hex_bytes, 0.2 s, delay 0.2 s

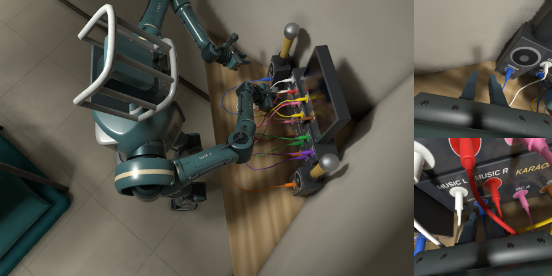R 255 1125 582, 75 66 9, 12 0 -99, 24. L 112 1051 760, 71 64 31, 40 -1 -92, 24. Base. Camera 1981, -5 94 35, 100 5 0

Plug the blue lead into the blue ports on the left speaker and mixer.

8998625C77A080686CC7F8717A67908D47E9758C94800800800
